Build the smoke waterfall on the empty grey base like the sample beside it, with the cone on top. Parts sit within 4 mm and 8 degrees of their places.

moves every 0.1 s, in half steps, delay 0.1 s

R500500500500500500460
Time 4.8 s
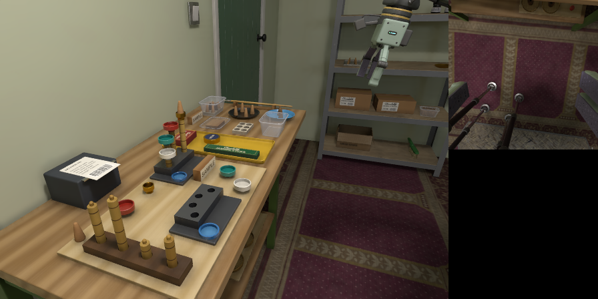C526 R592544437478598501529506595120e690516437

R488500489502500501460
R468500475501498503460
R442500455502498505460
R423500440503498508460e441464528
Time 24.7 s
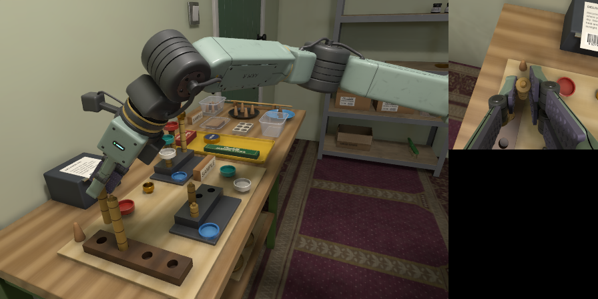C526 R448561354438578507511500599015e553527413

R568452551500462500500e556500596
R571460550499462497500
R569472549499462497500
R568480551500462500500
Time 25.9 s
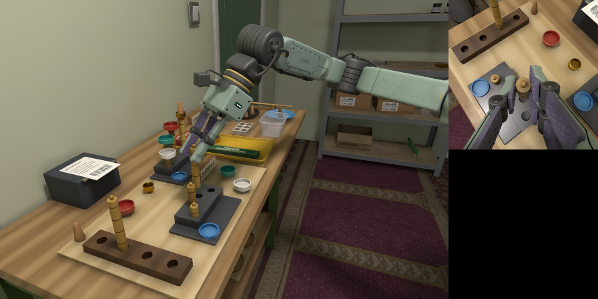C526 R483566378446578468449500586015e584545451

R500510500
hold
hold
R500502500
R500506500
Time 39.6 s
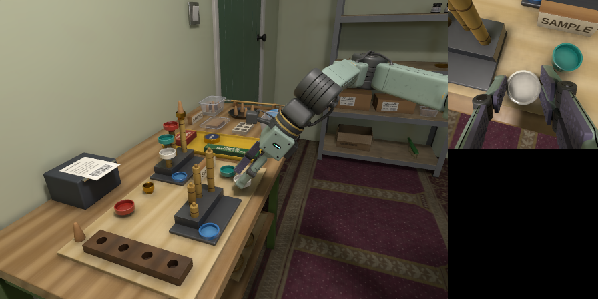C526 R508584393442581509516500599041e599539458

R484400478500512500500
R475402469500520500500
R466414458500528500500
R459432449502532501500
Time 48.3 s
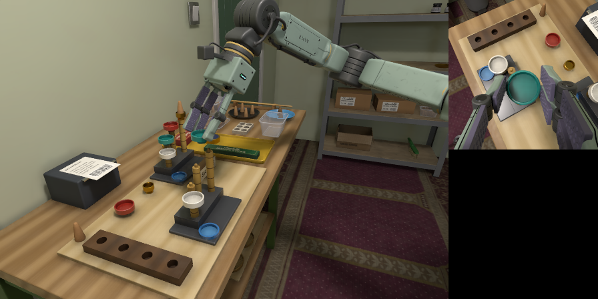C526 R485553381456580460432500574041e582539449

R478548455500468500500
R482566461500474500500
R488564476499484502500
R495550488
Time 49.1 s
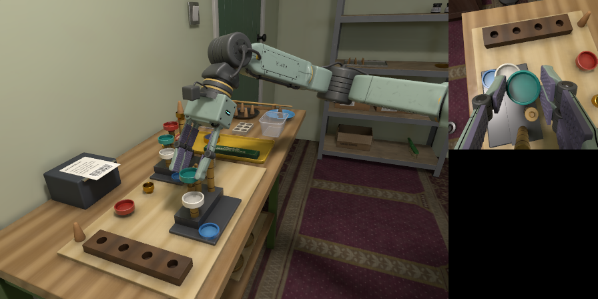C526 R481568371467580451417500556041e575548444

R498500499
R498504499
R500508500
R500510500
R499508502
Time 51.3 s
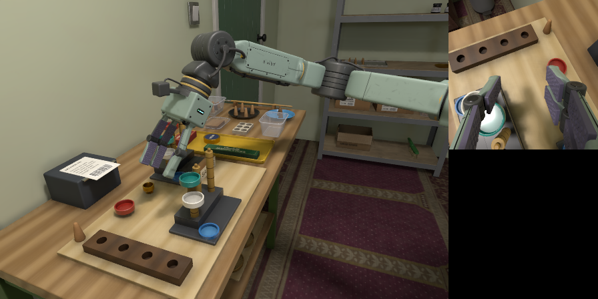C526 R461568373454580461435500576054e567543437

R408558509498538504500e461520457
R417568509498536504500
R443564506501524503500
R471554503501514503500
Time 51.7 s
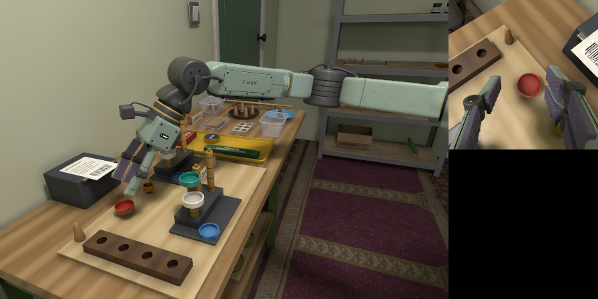C526 R445580374446579472454500589054e560547428

R489530503
R497510501
hold
hold
R500516500
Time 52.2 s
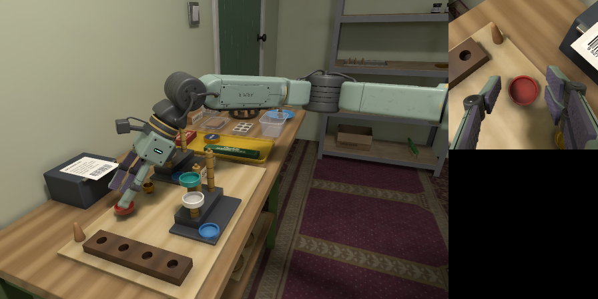C526 R444584375444578473456500590054e560549428

R500528500500500500493
R500530500
R500520500
R501510503
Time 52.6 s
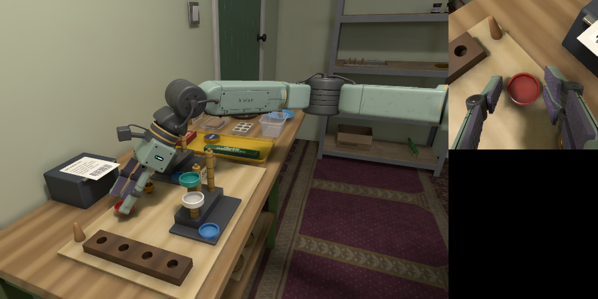C526 R444589375444578473456500590047e560552428

hold
hold
R500500500500500500489
hold
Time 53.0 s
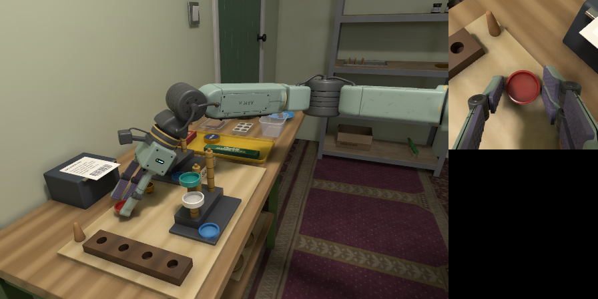C526 R444590375444578473456500590047e560552428

hold
hold
hold
hold
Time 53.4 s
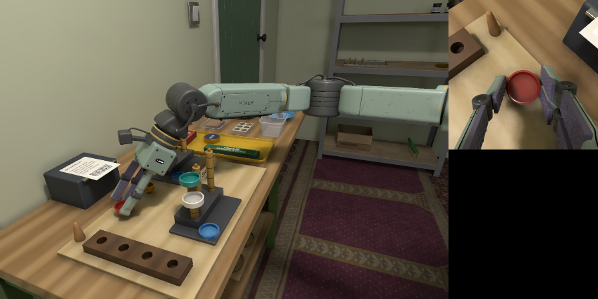C526 R444590375444578473456500590041e560552428

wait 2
R503476499
R507450499
R526422502500502500500
R547412504500504500500
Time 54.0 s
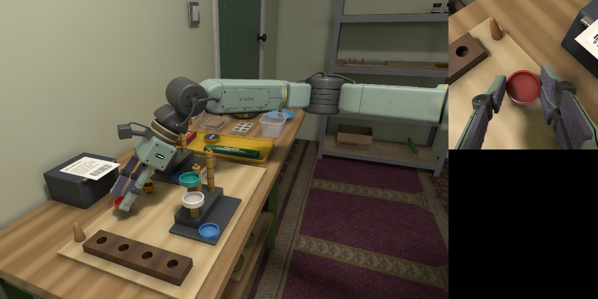C526 R445583375444578473457500590041e561547430

R569412506500504500500
R581424508501504498500
R592436509499504497500
R599448508498506499500
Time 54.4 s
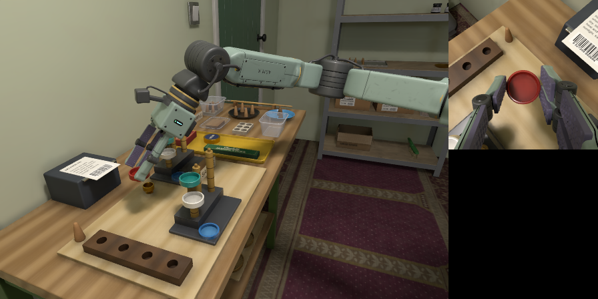C526 R459566376443578476460499592041e570539440

R605462509498506499500
R599478508501506498500
R575500507
R546516503499502497500
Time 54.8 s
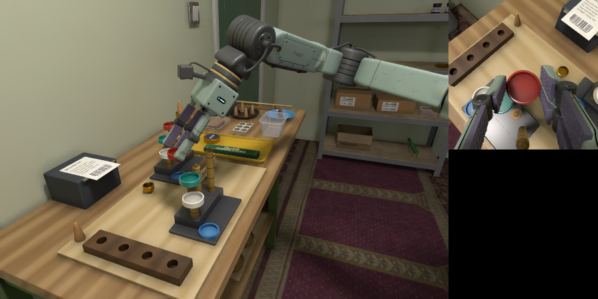C526 R480559378441578478464499593041e583535449

R520518501
R506508501
hold
hold
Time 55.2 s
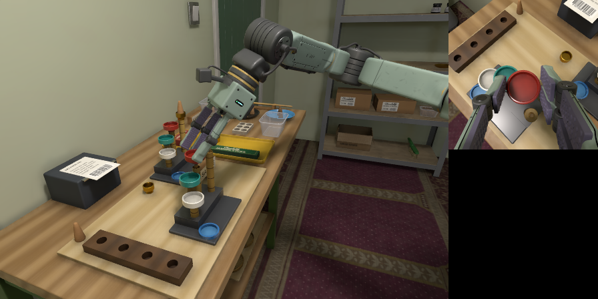C526 R484562379442578478465500593041e584537450

hold
R500504500
R500508500
R500512500
R500510500
R500508500
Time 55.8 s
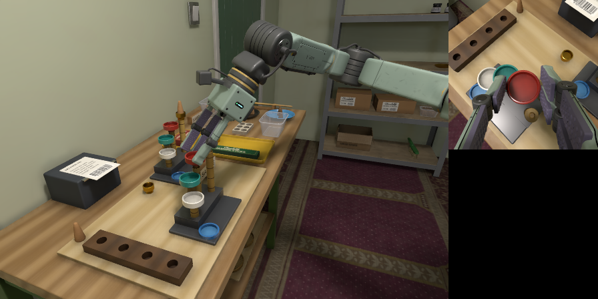C526 R484564379442578478464500593041e585538450

R500506500
R500506500
R500504500500500500510
R500500500500500500508
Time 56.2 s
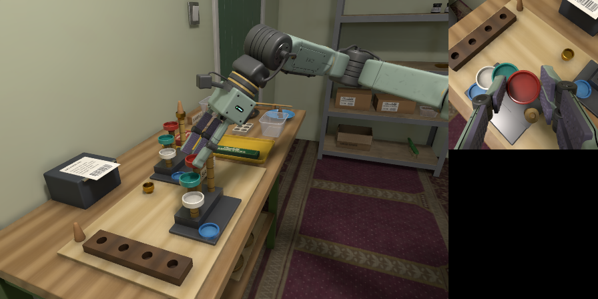C526 R484565379442578478464500593041e585538451

R500500500
hold
hold
hold
R500478500500500500490
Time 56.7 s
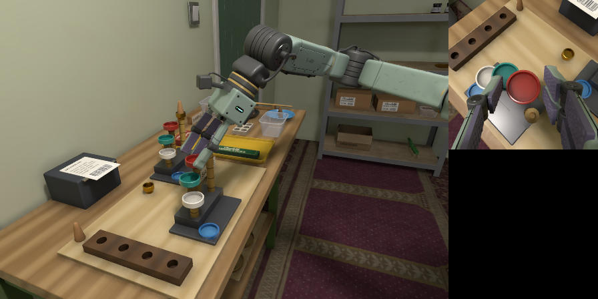C526 R484565379442578478464500593049e585538451

R495458502
R473460513500504500500
R449482525500508500500
R425514536500512500500
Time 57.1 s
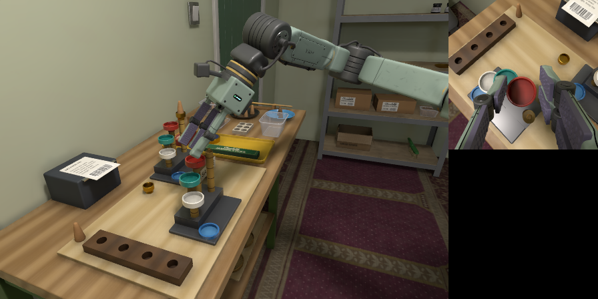C526 R480558380442578479466500594039e582534448

R414538541500514500500
R411560542500516500500
R415570542502514501500
R430580536502512501500
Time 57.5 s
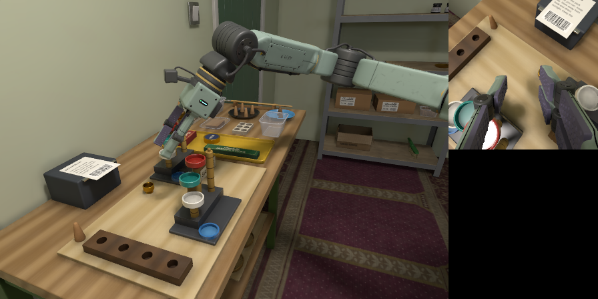C526 R463567388441579484475501597039e574539443

R442582529501510503500e474548480
R461572518
R482554509499504502500
R496526503
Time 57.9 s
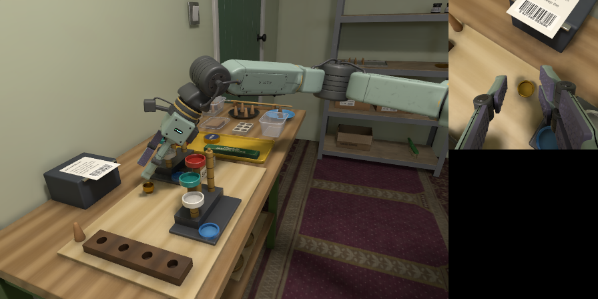C526 R452582394439579488480500598039e570547440

R500512500
hold
hold
R500512500
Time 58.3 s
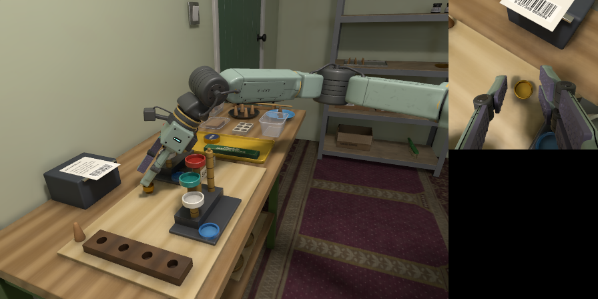C526 R452584394439578488481500598039e570547440

R500526500500500500493
R500530500
R500522500
R500512500
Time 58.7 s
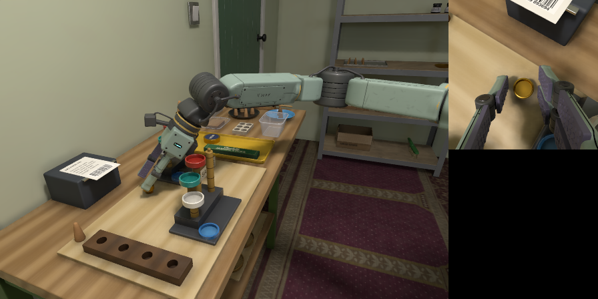C526 R452589394439578488481500598032e571550440

hold
hold
R500498500500500500489
hold
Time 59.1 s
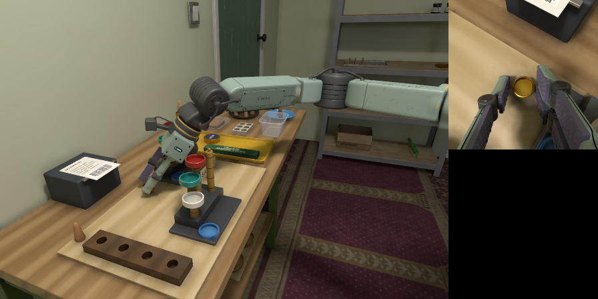C526 R452590394439578488481500598032e571550440

hold
hold
hold
hold
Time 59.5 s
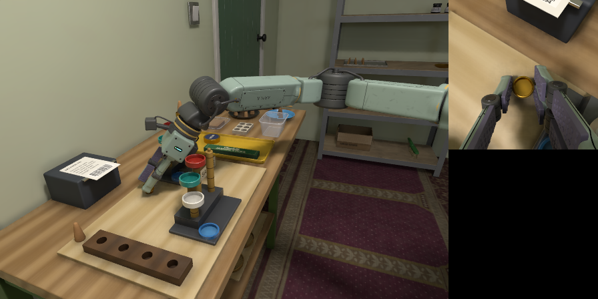C526 R452590394439578488481500598026e571550440

R500480500
R504456500
R515428497
R529416492501502498500
R545412487500504500500
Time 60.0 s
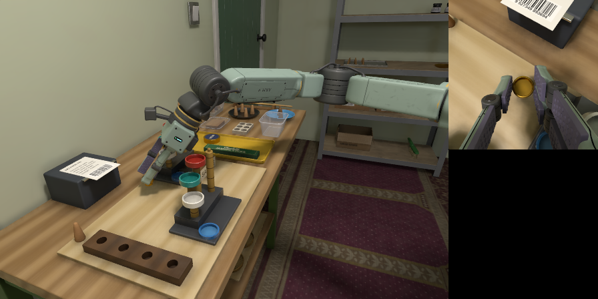C526 R454580393439578488481500598026e572544441

R557416485500504500500
R567426483500504500500
R575434480501504498500
R582444477499504497500
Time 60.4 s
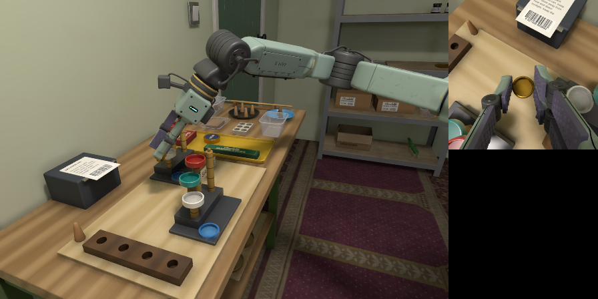C526 R466563390438578491485500599026e578534445

R584450476498506499500
R586464477498506499500
R583478478500506500500
R560500484
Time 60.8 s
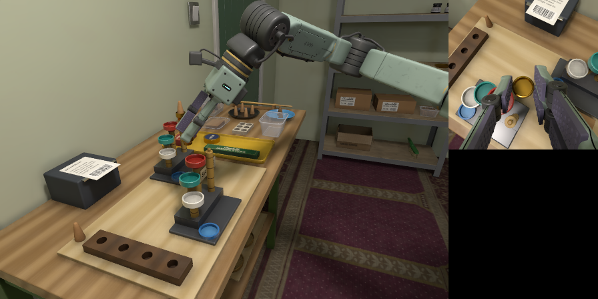C526 R484554385438578493489500599026e587528450

R537514490
R516516495499500497500
hold
hold
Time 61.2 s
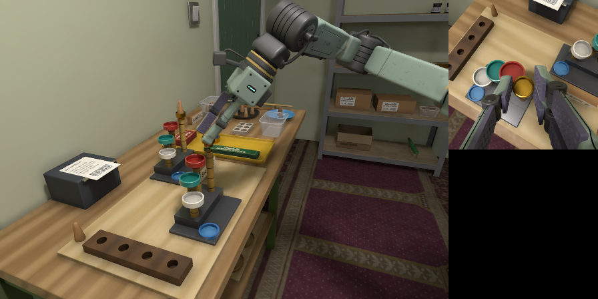C526 R491556383438578494490500599026e589528451

hold
R499502502
R497506501
R497510501
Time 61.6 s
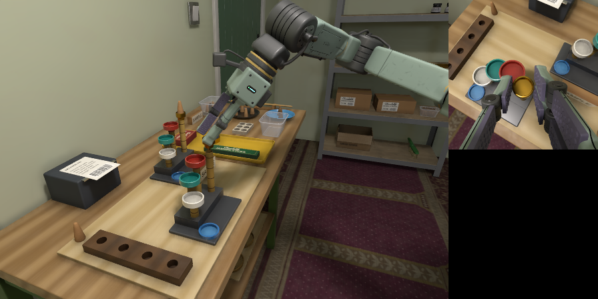C526 R490556384438579494490500599026e589529451

R500510500
R500510500
R500508500
R500506500
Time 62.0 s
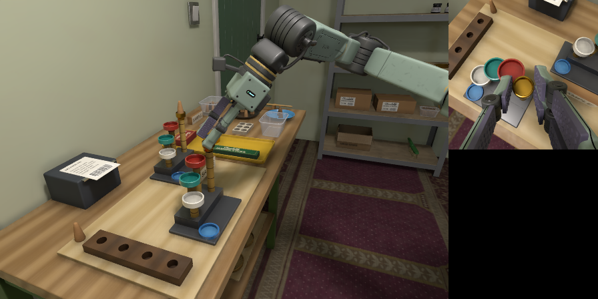C526 R490558384438579494490500599026e589530451

hold
R500502500500500500510
R500502500500500500508
hold
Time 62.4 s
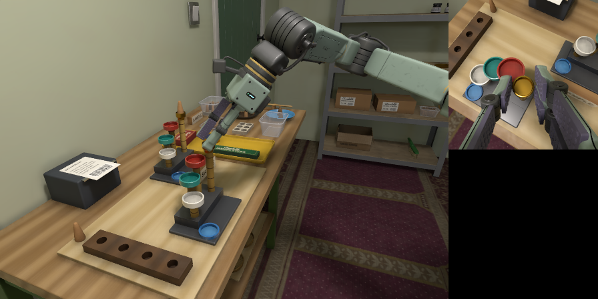C526 R490559383438579494490500599033e589530452

hold
hold
hold
R500480500500500500494
R496462498
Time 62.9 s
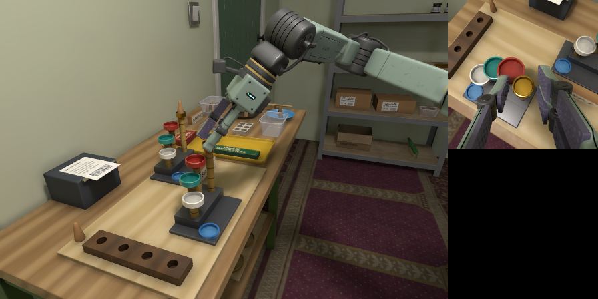C526 R490558384438579494490500599031e589529451

R477458488
R453472478
R426492464
R409506458e425504445
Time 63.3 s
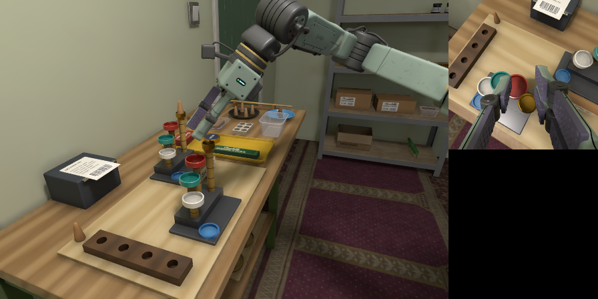C526 R481551380439579493490500599028e581526445

R405518453
R402526454
R406532456
R406534456
